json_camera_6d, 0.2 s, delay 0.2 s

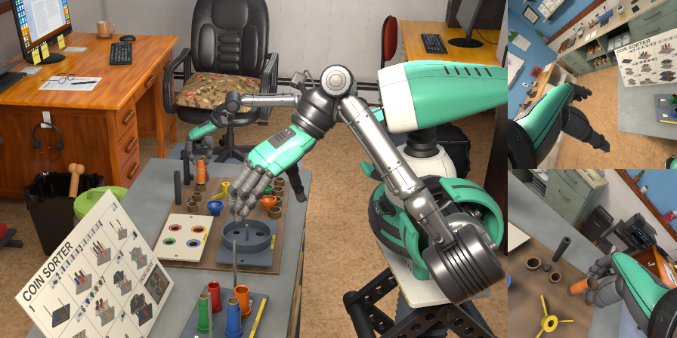R -171 -29 1957, -1 89 45, -100 -4 6, 21, tips 15 28 124, 24 64 126, 7 63 125, -10 40 61, -21 39 55. L 23 54 994, -1 89 46, 93 -16 33, 96, tips 15 12 123, 21 -106 124, 4 -106 125, -13 -107 122, -28 -104 102. Base. Camera 977, 1 -89 -45
{"right": {"position": [-0.171, -0.029, 1.957], "rotation": [-0.071, 0.448, -0.891, -0.997, -0.040, 0.059], "gripper": 0.021, "thumb": [0.015, 0.028, 0.124], "index": [0.024, 0.064, 0.126], "middle": [0.007, 0.063, 0.125], "ring": [-0.010, 0.040, 0.061], "little": [-0.021, 0.039, 0.055]}, "left": {"position": [0.023, 0.054, 0.994], "rotation": [-0.368, -0.428, 0.825, 0.930, -0.159, 0.332], "gripper": 0.096, "thumb": [0.015, 0.012, 0.123], "index": [0.021, -0.106, 0.124], "middle": [0.004, -0.106, 0.125], "ring": [-0.013, -0.107, 0.122], "little": [-0.028, -0.104, 0.102]}, "base": [0.000, 0.000, 0.000]}

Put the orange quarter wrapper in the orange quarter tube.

{"right": {"position": [-0.154, -0.038, 1.868], "rotation": [-0.070, 0.447, -0.892, -0.997, -0.039, 0.059], "gripper": 0.006, "thumb": [0.016, 0.040, 0.121], "index": [0.023, 0.058, 0.125], "middle": [0.007, 0.059, 0.124], "ring": [-0.010, 0.041, 0.057], "little": [-0.021, 0.041, 0.051]}, "left": {"position": [0.024, 0.054, 0.994], "rotation": [-0.368, -0.428, 0.825, 0.930, -0.159, 0.332], "gripper": 0.096, "thumb": [0.015, 0.012, 0.123], "index": [0.021, -0.106, 0.124], "middle": [0.004, -0.106, 0.125], "ring": [-0.013, -0.107, 0.122], "little": [-0.028, -0.104, 0.102]}, "base": [0.000, 0.000, 0.000]}
